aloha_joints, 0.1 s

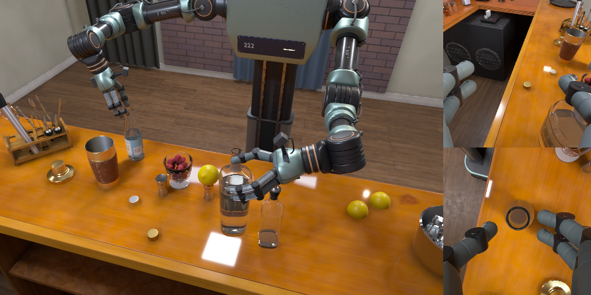R joints 3 77 103 98 -98 -3, 394 -435 213, -12 33 -94, 95 31 -1, 43, tips 0 -30 145, 12 30 147, -12 30 147. L joints 55 1 51 68 -84 19, 712 27 301, 20 -92 -34, -98 -22 0, 92, tips 0 55 146, 12 -54 146, -12 -54 146. Torso joints 933. Camera 1269 147 815, -76 -21 -61, -27 96 1
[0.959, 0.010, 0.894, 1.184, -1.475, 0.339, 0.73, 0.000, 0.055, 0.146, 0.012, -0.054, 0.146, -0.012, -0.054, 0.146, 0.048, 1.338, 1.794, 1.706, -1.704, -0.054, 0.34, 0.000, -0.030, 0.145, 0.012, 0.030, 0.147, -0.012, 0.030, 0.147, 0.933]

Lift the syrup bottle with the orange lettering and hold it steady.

[0.958, 0.009, 0.896, 1.183, -1.474, 0.339, 0.73, 0.000, 0.055, 0.145, 0.012, -0.054, 0.146, -0.012, -0.054, 0.146, 0.014, 1.306, 1.811, 1.666, -1.677, -0.049, 0.26, 0.000, -0.023, 0.144, 0.012, 0.024, 0.146, -0.012, 0.024, 0.146, 0.933]
